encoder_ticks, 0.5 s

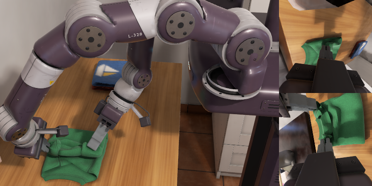R joints -51 51 28 92 14 -30 45, 393 184 864, 48 40 -78, -1 -89 -46, 6. L joints 17 65 18 62 40 53 -49, 528 210 863, -1 -54 -84, -4 -84 54, 3. Torso joints 782. Base. Camera 196 883 1555, 9 -80 -59, -99 -11 0
1463,2624,2372,3097,2209,1703,2555,6,2237,2790,2256,2751,2501,2650,1496,3,782,0,0,2048

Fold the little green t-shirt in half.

1454,2685,2363,3039,2212,1711,2564,6,2265,2861,2239,2690,2485,2664,1486,1,782,0,0,2048
